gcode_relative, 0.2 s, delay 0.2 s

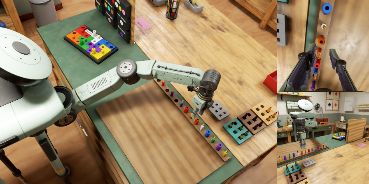R 765 -331 1006, -1 0 -100, -98 -18 1, 31. Base. Camera 130 -726 2079, 35 48 -81, 84 -54 4

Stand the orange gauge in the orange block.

G91 G1 X0.2 Y-0.6 Z-0.6 A0.1 B0.1 C0.2 S31.0
